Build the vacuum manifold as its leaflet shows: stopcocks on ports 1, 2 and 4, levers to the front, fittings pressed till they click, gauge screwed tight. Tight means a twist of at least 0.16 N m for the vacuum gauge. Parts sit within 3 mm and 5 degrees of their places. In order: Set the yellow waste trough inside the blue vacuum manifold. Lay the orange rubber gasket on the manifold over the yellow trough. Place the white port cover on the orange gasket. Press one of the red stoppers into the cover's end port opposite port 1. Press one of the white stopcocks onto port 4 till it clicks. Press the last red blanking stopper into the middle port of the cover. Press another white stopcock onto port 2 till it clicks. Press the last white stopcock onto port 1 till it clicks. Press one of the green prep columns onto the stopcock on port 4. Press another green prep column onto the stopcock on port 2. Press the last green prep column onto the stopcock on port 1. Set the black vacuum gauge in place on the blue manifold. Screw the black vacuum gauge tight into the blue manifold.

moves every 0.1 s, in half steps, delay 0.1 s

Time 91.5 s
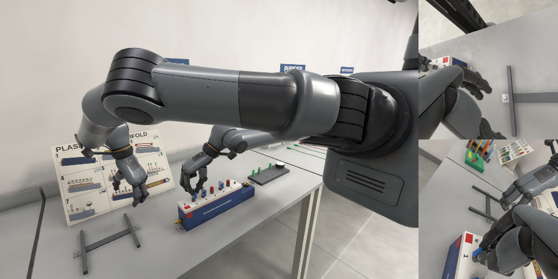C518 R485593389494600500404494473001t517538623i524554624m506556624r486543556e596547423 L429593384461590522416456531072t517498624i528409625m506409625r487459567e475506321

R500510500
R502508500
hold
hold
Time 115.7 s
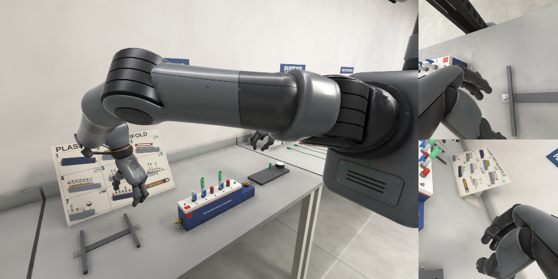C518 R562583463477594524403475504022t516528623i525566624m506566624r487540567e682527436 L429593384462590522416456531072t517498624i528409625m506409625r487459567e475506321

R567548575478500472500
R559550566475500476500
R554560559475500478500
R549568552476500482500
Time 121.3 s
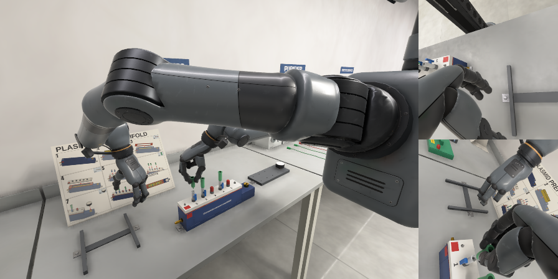C518 R484582389499600500400499506003t517537623i524556624m506557624r486542556e593540423 L429593384461590522416456531072t517498624i528409625m506409625r487459567e475506321

R500506498497500506500 L500500498
R504510499496500510500
R504512499
R502510498
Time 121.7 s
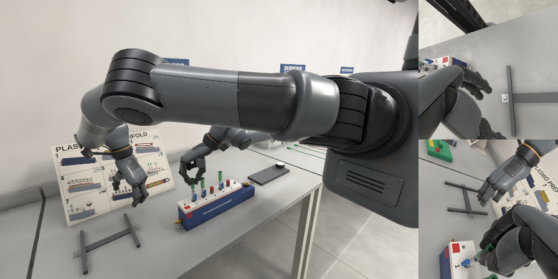C518 R485584389495600498400495507003t517537623i524556624m506557624r486542556e595543424 L429593384461590522416456531072t517498624i528409625m506409625r487459567e475506321

R500510500
R500512500
R500510500
R502506500
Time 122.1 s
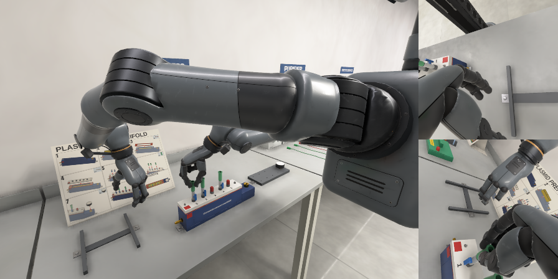C518 R484586389495600498400495507003t517537623i524556624m506557624r486542556e595544424 L429593384462590522416456531072t517498624i528409625m506409625r487459567e475506321

R502506500
hold
R500506500500500500500
hold
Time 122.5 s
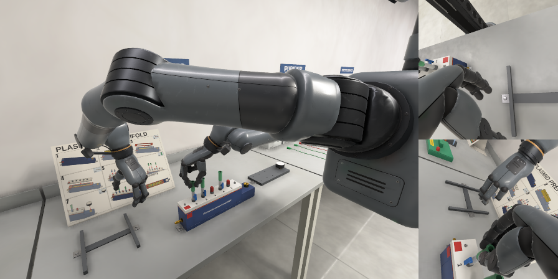C518 R484586389494600498400494507003t517537623i524556624m506557624r486542556e595544424 L429593384461590522416456531072t517498624i528409625m506409625r487459567e475506321

hold
R500510500
R500514500e500496502
R502518500e502500502
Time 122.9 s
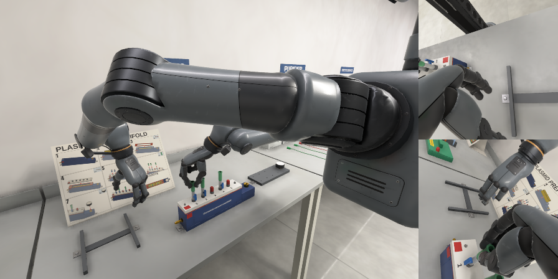C518 R484586389494600498400494506003t517537623i524556624m506557623r486542556e595543424 L430593384461590522416456531072t517498624i528409625m506409625r487459567e475506321

R502520500
R500520502
hold
hold
R500510500t501513496i500494498m500493498
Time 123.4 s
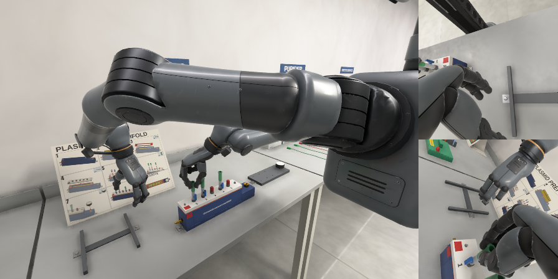C518 R484586389493600499400493506003t517537623i524556624m506557623r486542556e595544424 L430593384461590522416456531072t517498624i528409625m506409625r487459567e475506321

R500504500t500504499i500498499m500497499
R500504500t500499500i500501500m500501500
R500504500t500499500
R502502500t500499500i500502500m500502500
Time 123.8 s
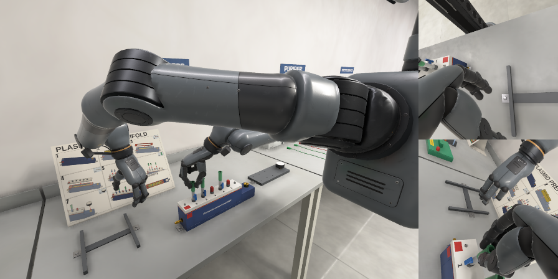C518 R484586389494600498400494507006t517535623i524557624m506558623r486542556e595543424 L429593384461590522416456531072t517498624i528409625m506409625r487459567e475506321

R502494500t500498500i500503500m500503500
R502476500t500494500i501508500m500507500r500499502
R502456502t500488500i501515500m500514500r500499505
R507448507500502502500t500484500i502519500m500520500r500499505
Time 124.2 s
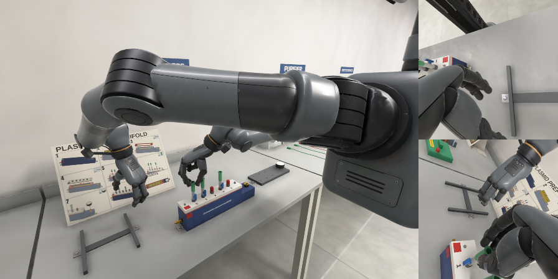C518 R485582389494600498400494507020t517529623i525565624m506566623r487542558e595542425 L429593384462590522416456531072t517498624i528409625m506409625r487459567e475506321

R516450513499506504500t500481501i502519501m500519501r500499505
R536462530502512512500t500485501i501513501r500499505
R557474549505518523500t500491500r500499505 L502500502
R579488565507524533500m500501500
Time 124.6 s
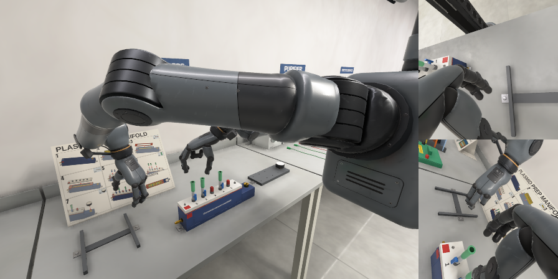C518 R491573395484599501402484515057t517511624i527584625m506584624r487540565e604543431 L429593384462590522415456531072t517498624i528409625m506409625r487459567e475506321

R594500575506528537500e628560538
R601510578507530533500t500499500e634558525
R599516578506530527500e628550510
R597522578503530519500e622540499 L499500496
